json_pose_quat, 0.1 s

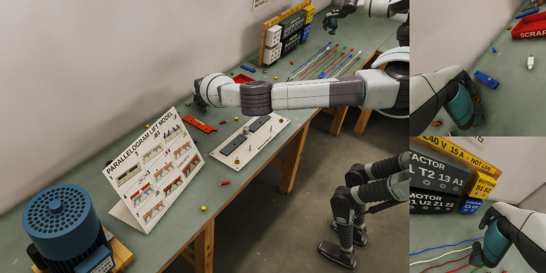R 658 -746 152, 0 1 -100, 77 -64 0, 23, tips 25 28 133, 25 89 135, 8 54 93. L 913 252 -1, 0 0 -100, -85 52 0, 11, tips 25 -36 133, 26 -79 135, 9 -54 92. Base. Camera -5 1363 1085, 47 -58 -67, -78 -63 0
{"right": {"position": [0.658, -0.746, 0.152], "rotation": [0.004, -0.905, -0.426, -0.004], "gripper": 0.023, "thumb": [0.025, 0.028, 0.133], "index": [0.025, 0.089, 0.135], "middle": [0.008, 0.054, 0.093]}, "left": {"position": [0.913, 0.252, -0.001], "rotation": [0.002, -0.489, 0.872, -0.001], "gripper": 0.011, "thumb": [0.025, -0.036, 0.133], "index": [0.026, -0.079, 0.135], "middle": [0.009, -0.054, 0.092]}, "base": [0.000, 0.000, 0.000]}

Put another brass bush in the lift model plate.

{"right": {"position": [0.658, -0.745, 0.152]}, "left": {"position": [0.913, 0.252, -0.002], "rotation": [0.002, -0.489, 0.872, 0.000], "gripper": 0.007, "thumb": [0.024, -0.038, 0.133], "index": [0.027, -0.075, 0.135]}}
